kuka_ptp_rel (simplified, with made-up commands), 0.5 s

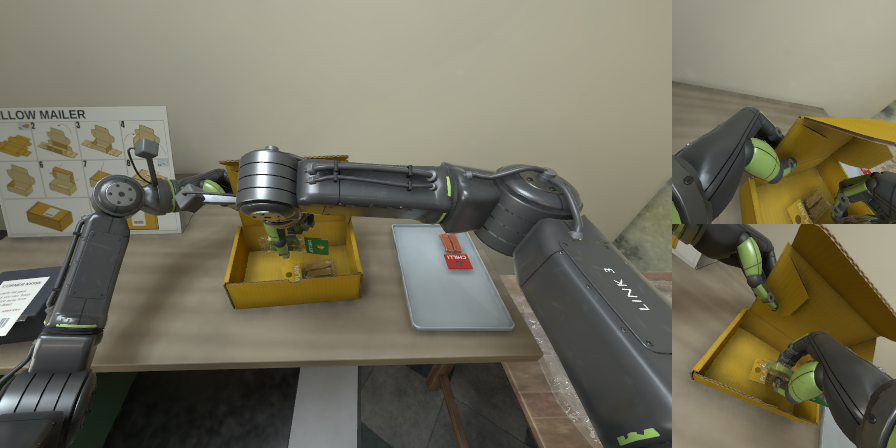R joints 91 7 -83 98 56 -97 88, 474 66 982, -2 -1 -100, 100 -2 -2, 12, tips 16 33 123, 24 60 125, 7 59 125, -10 42 59, -22 41 53. L joints 42 27 -12 87 77 -68 35, 591 140 1006, -5 -89 -46, -100 6 0, 5, tips 15 -25 124, 21 -46 124, 4 -46 125, -12 -48 122, -28 -49 110. Torso joints 376. Base. Head -3 41. Camera 107 -3 1353, 75 -4 -66, -5 -100 0

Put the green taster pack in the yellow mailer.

R: PTP_REL {A1 -6.19, A2 -5.14, A3 -4.73, A4 -9.25, A5 -7.04, A6 6.58, A7 -0.43}
R: GRIP(0.0)
R: SET_index({index_x 0.2, index_y -1.2, index_z -0.6})
R: SET_middle({middle_x -0.4, middle_y -1.0, middle_z 0.2})
L: PTP_REL {A1 -0.01, A2 -0.01, A3 -0.03, A4 0.12, A5 -0.07, A6 0.01, A7 0.10}
L: GRIP(0.0)
